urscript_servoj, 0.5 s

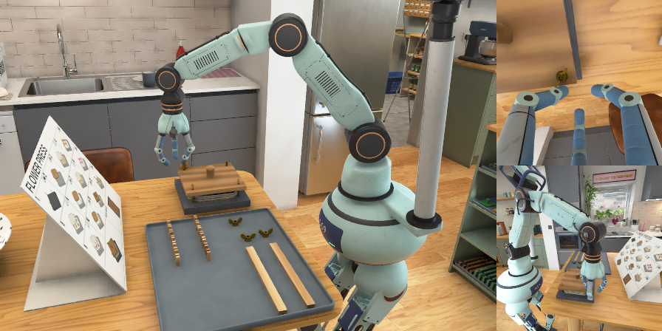R joints 21 29 82 3 63 15, 513 -198 1038, -1 0 -100, 79 -61 -1, 41, tips 0 -27 146, 26 15 147, -25 15 147. Torso joints 287. Base. Camera 654 996 1545, -28 -87 -40, -96 29 2
servoj([0.3698, 0.5016, 1.4371, 0.0517, 1.0936, 0.2651])
rq_move(181)
set_thumb([0.000, -0.027, 0.146])
set_index([0.026, 0.015, 0.147])
set_middle([-0.025, 0.015, 0.147])
set_torso([0.287])
set_base([0.000, 0.000, 0.0000])

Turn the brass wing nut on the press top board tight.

servoj([0.3021, 0.4679, 1.4926, 0.0410, 1.0692, 0.3262])
rq_move(178)
set_thumb([0.000, -0.030, 0.147])
set_index([0.025, 0.015, 0.147])
set_middle([-0.026, 0.015, 0.147])
set_base([0.000, 0.000, 0.0003])
